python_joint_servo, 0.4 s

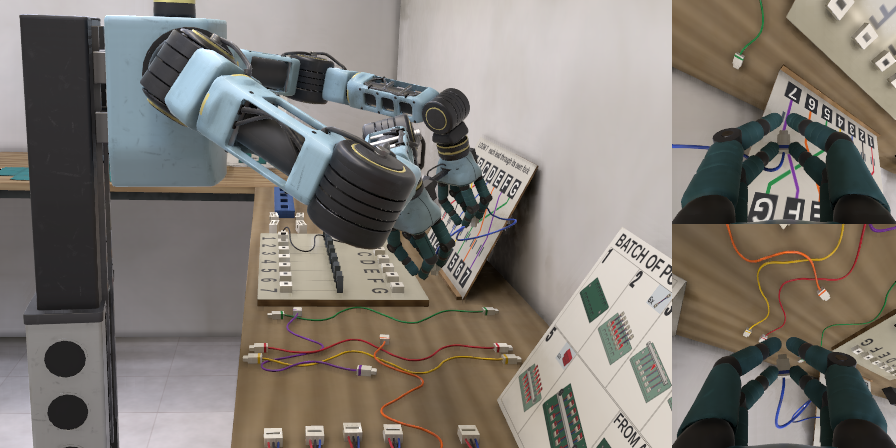R joints 57 49 -74 128 50 -75 -44, 431 -83 164, 37 25 -90, -50 86 3, 4, tips 19 -10 131, 19 10 131, -19 13 132, -19 -14 132. L joints 82 35 -92 83 63 -79 -10, 603 202 171, 32 18 -93, -48 88 1, 3, tips 18 10 131, 19 -10 131, -19 -13 132, -19 13 132. Torso joints 760. Base. Camera 61 -1213 509, 19 95 -24, 98 -19 3
right.servo_j([0.988, 0.850, -1.289, 2.227, 0.865, -1.312, -0.763])
right.gripper.move(0.004)
right.move_thumb(0.019, -0.010, 0.131)
right.move_index(0.019, 0.010, 0.131)
right.move_middle(-0.019, 0.013, 0.132)
right.move_ring(-0.019, -0.014, 0.132)
left.servo_j([1.439, 0.605, -1.605, 1.441, 1.100, -1.378, -0.166])
left.gripper.move(0.003)
left.move_thumb(0.018, 0.010, 0.131)
left.move_index(0.019, -0.010, 0.131)
left.move_middle(-0.019, -0.013, 0.132)
left.move_ring(-0.019, 0.013, 0.132)
torso.move(0.760)
base.move(0.000, 0.000, 0.000)

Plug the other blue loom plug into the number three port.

right.servo_j([0.988, 0.864, -1.296, 2.238, 0.826, -1.303, -0.772])
right.move_thumb(0.019, -0.009, 0.131)
right.move_index(0.019, 0.009, 0.131)
right.move_middle(-0.019, -0.005, 0.123)
right.move_ring(-0.019, 0.006, 0.123)
left.servo_j([1.441, 0.592, -1.606, 1.421, 1.091, -1.384, -0.132])
left.gripper.move(0.004)
left.move_middle(-0.019, 0.024, 0.107)
left.move_ring(-0.019, -0.024, 0.107)
